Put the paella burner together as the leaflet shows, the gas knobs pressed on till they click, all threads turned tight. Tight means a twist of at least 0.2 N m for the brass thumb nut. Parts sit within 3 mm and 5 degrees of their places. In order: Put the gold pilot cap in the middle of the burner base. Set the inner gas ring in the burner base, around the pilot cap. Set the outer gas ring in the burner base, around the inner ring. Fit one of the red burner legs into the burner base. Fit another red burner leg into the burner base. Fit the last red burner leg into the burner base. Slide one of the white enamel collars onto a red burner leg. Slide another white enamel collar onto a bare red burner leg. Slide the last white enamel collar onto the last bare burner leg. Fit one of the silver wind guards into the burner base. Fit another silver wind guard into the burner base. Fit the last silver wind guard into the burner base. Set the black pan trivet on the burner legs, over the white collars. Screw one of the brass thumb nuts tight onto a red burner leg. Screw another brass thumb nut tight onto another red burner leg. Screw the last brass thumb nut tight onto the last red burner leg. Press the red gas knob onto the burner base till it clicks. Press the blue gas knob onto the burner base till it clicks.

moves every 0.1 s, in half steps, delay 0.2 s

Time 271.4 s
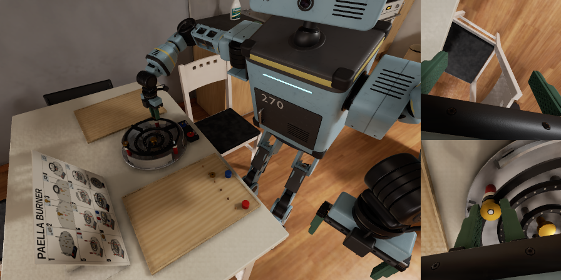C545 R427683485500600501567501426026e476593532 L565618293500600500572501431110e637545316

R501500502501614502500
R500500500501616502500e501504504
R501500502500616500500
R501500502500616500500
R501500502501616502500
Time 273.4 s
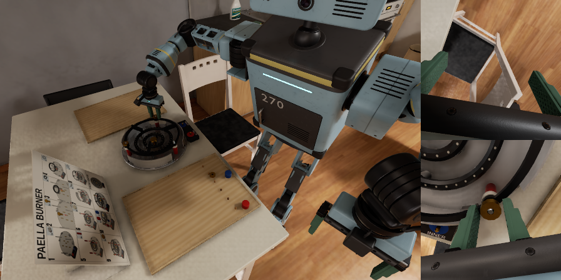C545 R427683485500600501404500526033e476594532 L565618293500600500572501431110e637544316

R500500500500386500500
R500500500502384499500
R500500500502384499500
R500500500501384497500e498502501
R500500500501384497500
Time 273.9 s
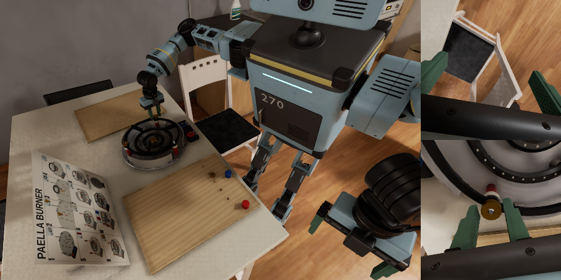C545 R427683485499600502432501427033e476593532 L565618293500600500572501431110e637544316

R500500500500384500500
R500500500500386500500
R500500500501386497500e499502503
R500500500501384497500
R500500500500384500500
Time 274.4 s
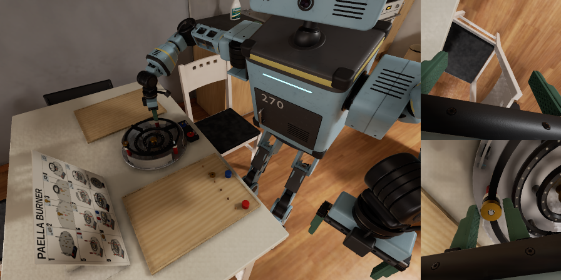C545 R427683485499600501535502406033e476593532 L565618293500600500572501431110e637544316

R500500500500384500500
R500500500500386500500
R500500500500386500500e499504503
R500500500502384499500
R500500500502384499500
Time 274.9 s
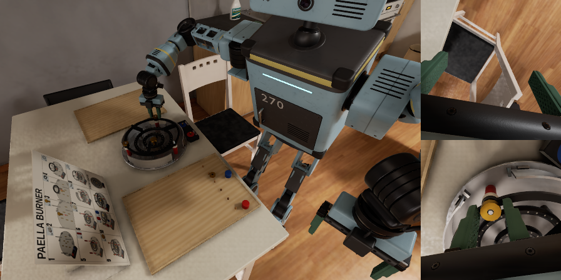C545 R427683485500600501599500489033e476593532 L565618293500600500572501431110e637544316

R500502500501384497500
R500500500499384498500
R500500500500384500500e501504504
R500500500500384500500
R499498498500384500500
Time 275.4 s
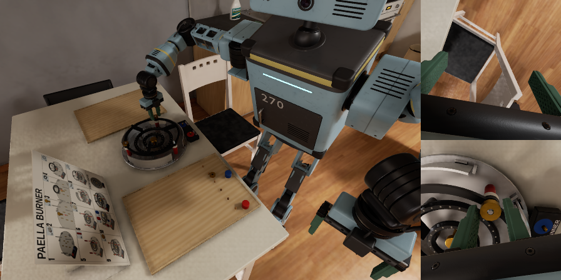C545 R427683485500600501554499584033e476593532 L565619293500600501572501431110e637544316

R500500500500386500500
R500500500499394498500
R500500500500434500500
R500500500500478500467
hold
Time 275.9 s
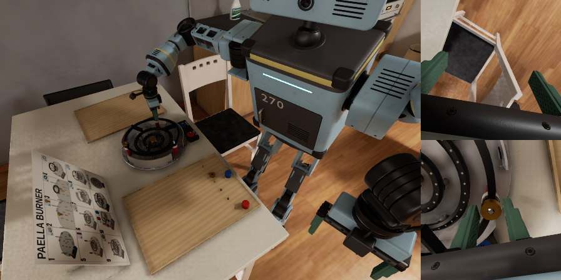C545 R427683485500600501451499587033e476593532 L565618293500600500572501431110e637544316

R500500500500500500500
hold
R500500500500508500500
R500500500500550500500e499506503
R500500500500594500500
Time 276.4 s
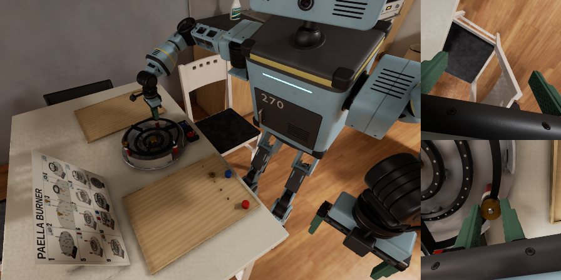C545 R427683485500600501442499582026e476593532 L565618293500600500572501431110e637544316

R500500500500612500500
R500500500501614502500
R500500500501616502500
R500500500500616500500e499504503
R500500500500616500500
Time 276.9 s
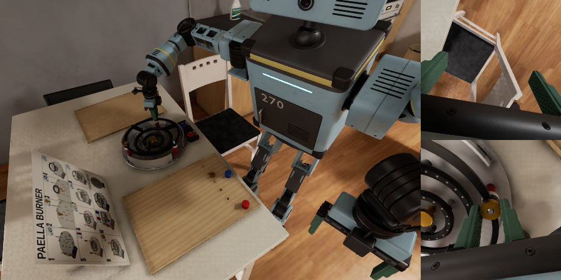C545 R427683485500600501520499598026e476593532 L565618293500600500572501431110e637544316

R500500500501614502500
R501500502501614502500
R501500502499616503500e501504504
R501500502498616501500
R501500502500616500500
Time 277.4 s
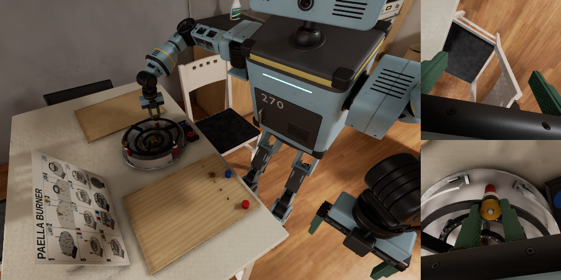C545 R427683484500600502596500527026e476593532 L565618293500600500572501431110e637544316

R501500502500616500500
R501500502500616500500
R501500502501616502500e501504504
R501500502501616502500
R501500502500616500500
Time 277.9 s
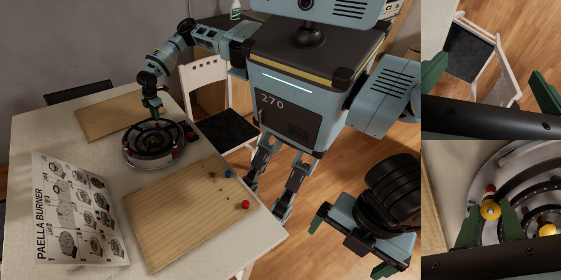C545 R427683485500600501567501426026e476593532 L565619293500600501572501431110e637544316

R503500501500616500500
R503500501500614500500e499502503
R503500501500616500500
R503500501500616500500
R502500499501614502500
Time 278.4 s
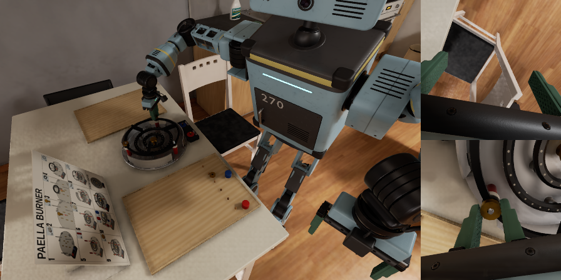C545 R427683485500600501463501407026e476594532 L565618293500600500572501431110e637544316

R502500499499614503500e502504503
R502500499498616501500
R502500499498616501500
R502500499498608501500
R500500500500566500500
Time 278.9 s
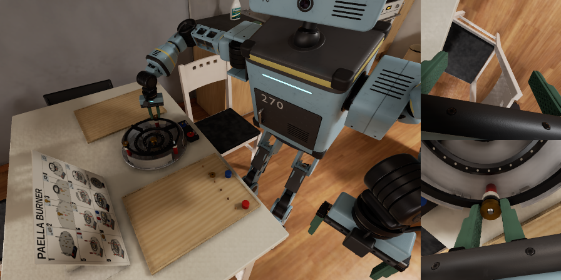C545 R427683485500600502400500491026e476594532 L565619293500600501572501431110e637545316

R500500500500522500500
hold
hold
R500500500500500500510
R500500500500500500507
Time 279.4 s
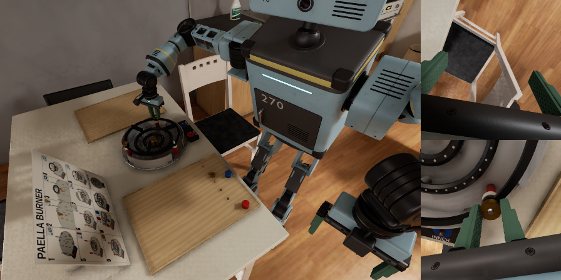C545 R427683485500600501409500542026e476593532 L565618293500600500572501431110e637545316

hold
hold
R500500500500474500500
R500500500500426500500e502506503
R500500500500394500500
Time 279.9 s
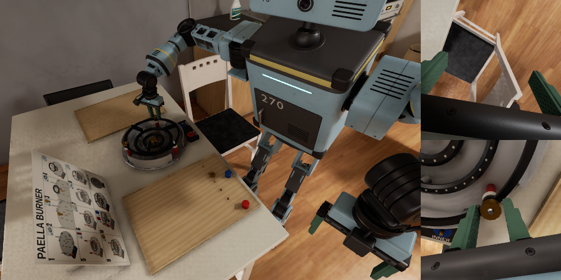C545 R427683485500600501408500539033e476593532 L565618293500600500572501431110e637545316

R500500500500386500500
R500500500500386500500
R500500500502384499500
R500500500502384499500
R500500500499386498500e501504502 Le499500498
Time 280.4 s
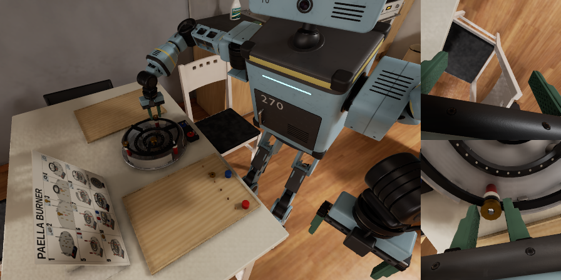C545 R427683485499600501417500444033e476594532 L565618293500600500572501431110e637545316

R500500500499386498500
R500500500500384500500
R501502502502384499500
R499498498502384499500
R499500498502384499500e500504500 Le499500498
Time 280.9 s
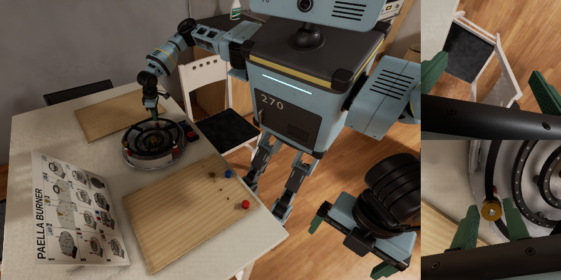C545 R427683485500600501514501401033e476593532 L565619293500600501572501431110e637545316

R500500500500384500500
R500500500499386498500
R501502502502386499500
R500500500500384500500
R500500500500384500500
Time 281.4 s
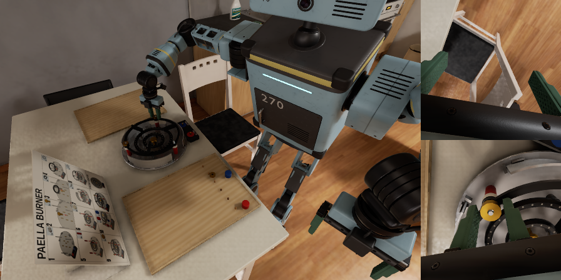C545 R427683485500600501595500468033e476593532 L565619293500600501572501431110e637545315

R500500500500384500500e501506502
R500500500502384499500 Le497494502
R500498500502384499500e498500501
R499498498499386498500
R500504500501386497500
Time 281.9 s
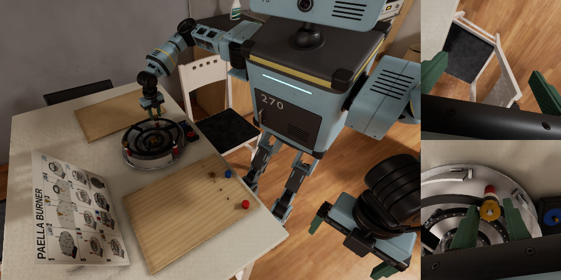C545 R427683485500600501571499571033e476593532 L565618293499600500572501431110e637545316

R500500500500384500500
R501500502500384500500e501504504
R500500500500384500500
R499500498500410500500
R500500500500458500500
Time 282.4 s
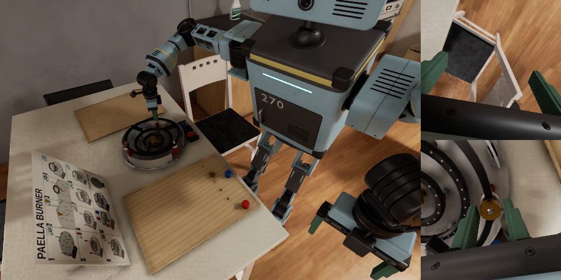C545 R427683485500600501469499595033e476593532 L565619293500600501572501431110e637544316

R500500500500490500467
hold
hold
R500500500
R500500500500528500500
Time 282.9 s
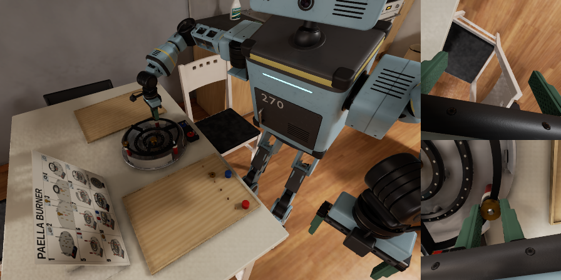C545 R427683485500600502442499581025e476593532 L565618293500600500572501431110e637544316

R500500500500574500500
R500500500500606500500
R500500500500614500500e499502503
R500500500498614501500
R500500500499616503500
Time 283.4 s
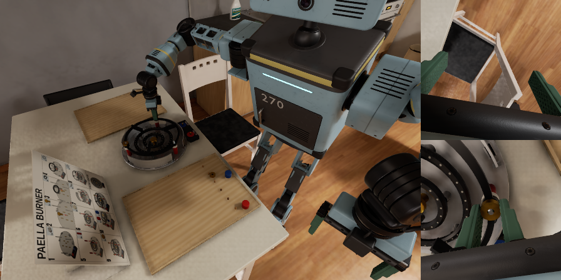C545 R427683485500600502497498600024e476593532 L565618293500600500572501431110e637544316

R500500500501616502500
R500500500500616500500e499504503
R500500500500616500500
R500500500501616502500
R501500502501616502500
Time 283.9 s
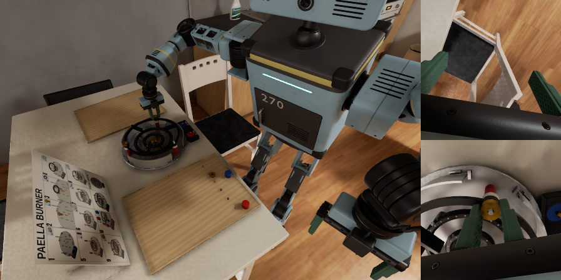C545 R427683485500600501588499547024e476593532 L565619293500600501572501431110e637544316

R501500502499614503500
R501500502499614503500e503504505
R501500502501616502500
R501500502501616502500
R501500502501616502500
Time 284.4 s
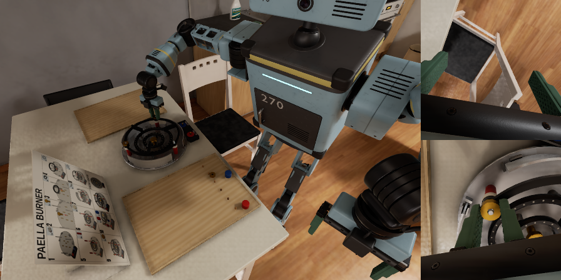C545 R427684485500600501582501442024e476593532 L565619293500600501572501431110e637545316

R501500502501616502500
R501500502501616502500e502506503 Le499500498
R501500502501614502500
R501500502500616500500
R501500502501616502500
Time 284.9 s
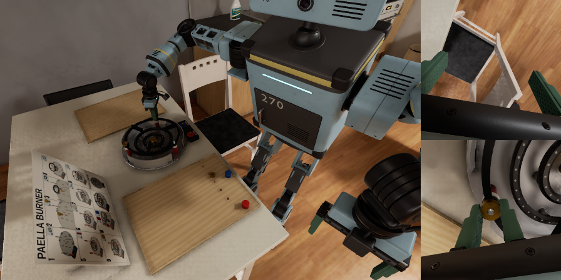C545 R427684485500600501484501401024e476594532 L565618293500600501572501431110e637545316

R500500500501616502500
R500500500500614500500
R500500500499614503500e502504503
R500500500499616503500
R500500500499616503500
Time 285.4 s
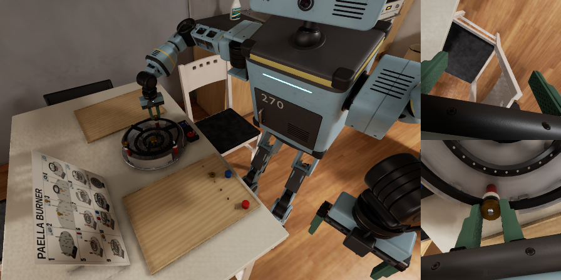C545 R427684485500600502405501469024e476593532 L565618293500600500572501431110e637545316

R500500500499590503500
R500500500500542500500
R500500500500510500500
hold
hold
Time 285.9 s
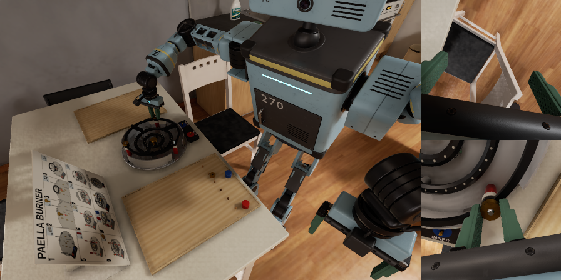C545 R427684485500600501409500542024e476594532 L565618293500600500572501431110e637545316

R500500500500500500510
R500500500500500500509
hold
hold
R500500500500474500500
R500500500500428500500
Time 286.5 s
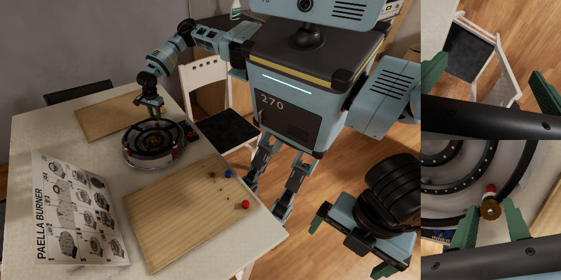C545 R427684485500600501409500542034e476594532 L565618293500600500572501431110e637545316

R500500500500398500500e502504503 Le499500498
R500500500500390500500
R500498500500388500500
R501500502502388499500
R500500500501388497500
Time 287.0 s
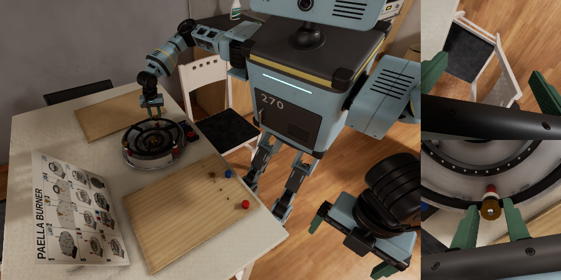C545 R427684485499600501403500476033e476594532 L565618293500600500572501431110e637545316

R499500498501388497500e498502501
R500500500500388500500 Le497494502
R500500500500390500500
R500500500502388499500e498500501
R500502500501388497500
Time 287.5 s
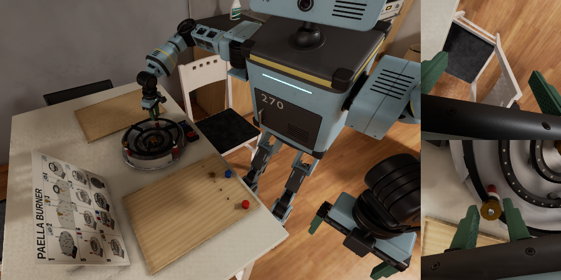C545 R427684485500600501475501403033e476594532 L565619293500600501572501431110e637545316

R500500500499388498500
R500500500500388500500
R500500500500390500500e499502503
R500500500502390499500
R500500500500388500500
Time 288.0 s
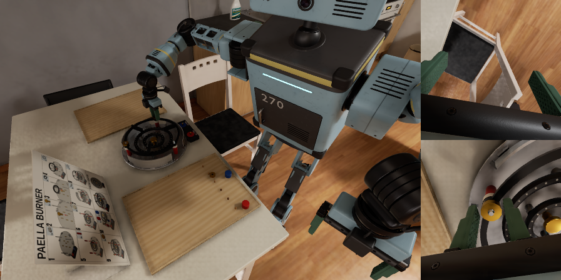C545 R427684485500600501573501432033e476593532 L565618293500600500572501431110e637544316

R500500500499388498500
R500500500502388499500e498502501
R500500500502388499500
R500500500500390500500
R500500500500390500500
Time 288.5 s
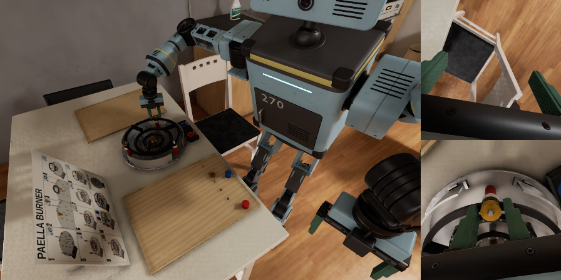C545 R427684485500600502595500531033e476593532 L565619293500600501572501431110e637544316

R500500500500414500500
R499500498500458500500
R500500500500490500467
hold
hold
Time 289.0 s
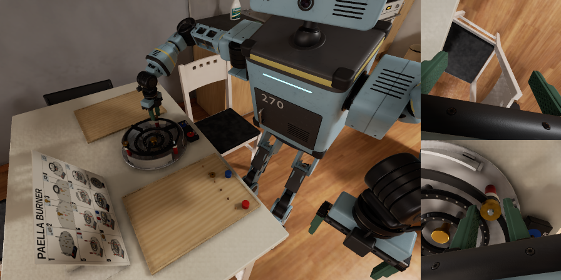C545 R427684485499600502542499591033e476593532 L565618293500600500572501431110e637544316

hold
R500500500500526500500e499504503
R500500500500572500500
R500500500500604500500
R500500500500612500500
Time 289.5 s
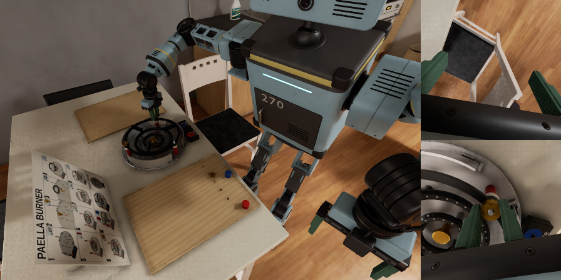C545 R427684485500600502549499587024e476593532 L565618293500600500572501431110e637544316

R500500500498612501500e502504503
R500500500499614503500
R500500500501614502500
R500500500498614501500
R500500500499614503500e503502505
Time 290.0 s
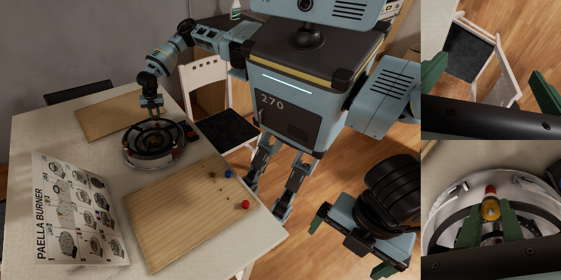C545 R427684485500600502600500502024e476594532 L565619293500600501572501431110e637545316

R500500500501612502500
R500500500500612500500
R500500500501614502500
R500500500501614502500
R500500500501612502500e502506503 Le499500498
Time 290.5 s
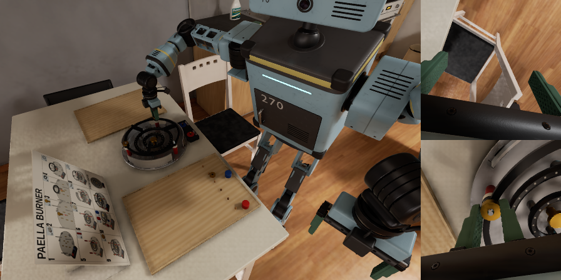C545 R427684485500600501548501413024e476594532 L565618293500600500572501431110e637545316

R500500500501614502500
R500500500499614503500
R500500500499602503500
R500500500500582500500
R500500500500564500500
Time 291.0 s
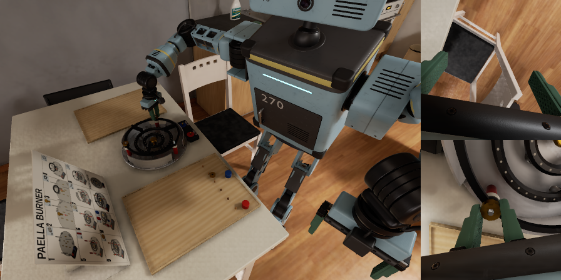C545 R427684485500600501445501417024e476594532 L565618293500600501572501431110e637545316

R500500500500548500500
R500500500500532500500
R500500500500518500500
hold
hold
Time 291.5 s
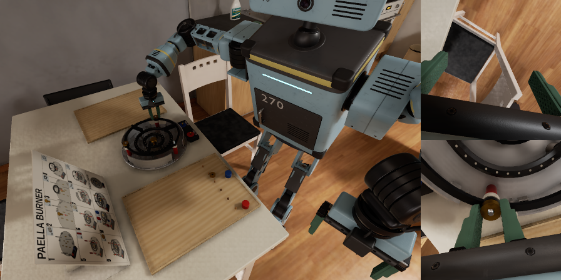C545 R427684485500600501410501457025e476594532 L565619293500600501572501431110e637545316

R500500500500502500511
hold
hold
hold
R500496500
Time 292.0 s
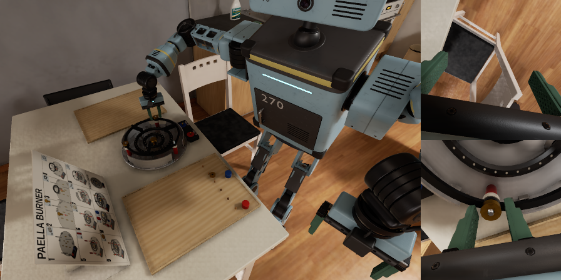C545 R427684485500600501409501459036e476594532 L565618293500600500572501431110e637545316

R500476500500498500500
R502452499e516500516
R505430494500492500500e520504518
R516424484500480500500
R535450463500456500500
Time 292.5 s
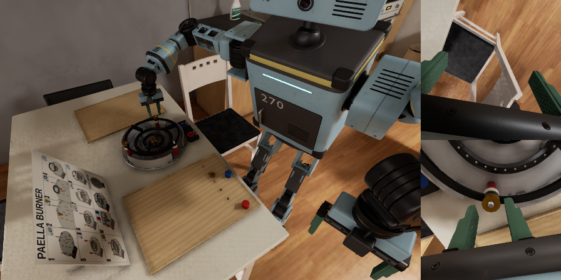C545 R427676484500600501409501458036e478593533 L565618293500600500572501431110e637545316

R554484441502432499500
R561508431501422497500
R562520432499420498500
R564524431499420498500
R564526431500420500503
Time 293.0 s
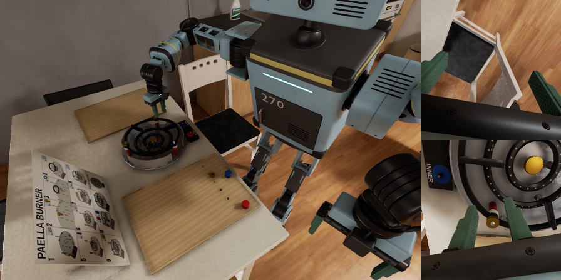C545 R440669470500600501444501417036e478593534 L565619293500600501572501431110e637544316

R564526431500420500500
R564524431499420498500
R564524431499420498500
R564526431499420498500
R564526431499420498500e453514425
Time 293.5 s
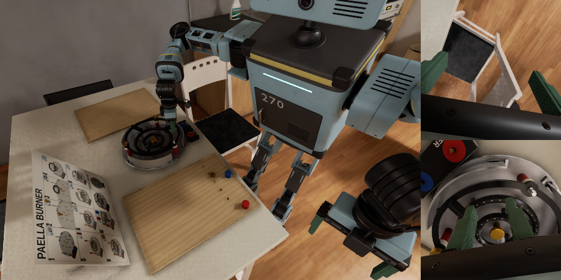C545 R457676451500600501519501402039e468595523 L565618293500600500572501431110e637544316

R564524431500420500500e453512418
R561522431500420500500e459520409
R564524431500420500503e464524403
R564524431499420498500e471522398
R562526432499422498500e477522394
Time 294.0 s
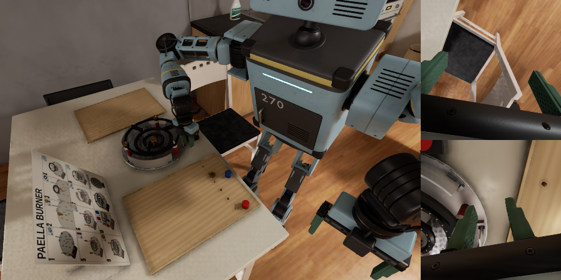C545 R475683431500600501583501444039e455600502 L565618293500600500572501431110e637545316

R561524431498422501500
R562524432500422500500
R562522432500422500500
R559522437499426498500
R545518452499444498500e512506423
